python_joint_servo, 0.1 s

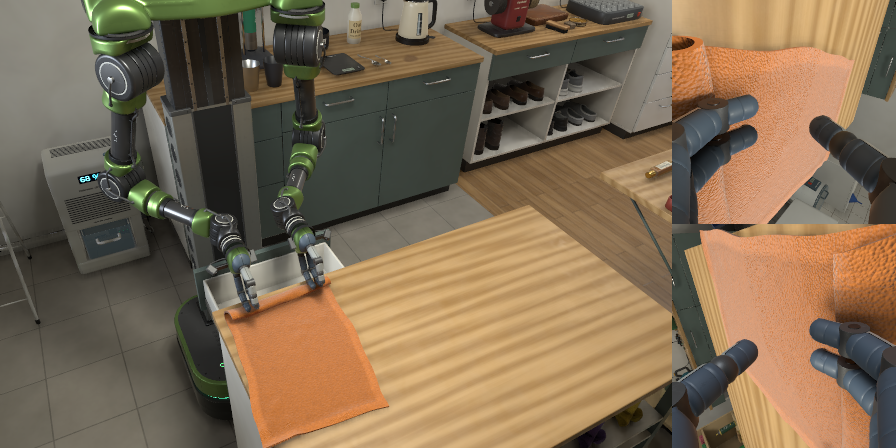R joints -37 -25 111 -101 -39 -79, 472 -94 867, 81 -1 -59, -59 1 -81, 36, tips 0 -27 145, 12 26 147, -12 26 147. L joints -37 -25 111 -103 -37 -77, 473 92 868, 81 -1 -59, 59 0 81, 35, tips 0 26 145, 12 -26 146, -12 -26 146. Torso joints 617. Base. Camera 1425 -376 1901, -69 37 -62, 46 89 2
right.servo_j([-0.654, -0.438, 1.940, -1.758, -0.680, -1.383])
right.gripper.move(0.036)
right.move_thumb(0.000, -0.027, 0.145)
right.move_index(0.012, 0.026, 0.147)
right.move_middle(-0.012, 0.026, 0.147)
left.servo_j([-0.640, -0.444, 1.941, -1.790, -0.647, -1.349])
left.gripper.move(0.035)
left.move_thumb(0.000, 0.026, 0.145)
left.move_index(0.012, -0.026, 0.146)
left.move_middle(-0.012, -0.026, 0.146)
torso.move(0.617)
base.move(0.000, 0.000, 0.000)

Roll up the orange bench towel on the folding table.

right.servo_j([-0.638, -0.432, 2.038, -1.387, -0.661, -1.740])
right.move_thumb(0.000, -0.026, 0.145)
right.move_middle(-0.012, 0.025, 0.147)
left.servo_j([-0.627, -0.446, 2.043, -1.401, -0.625, -1.722])
left.gripper.move(0.036)
left.move_thumb(0.000, 0.027, 0.145)
left.move_index(0.012, -0.025, 0.146)
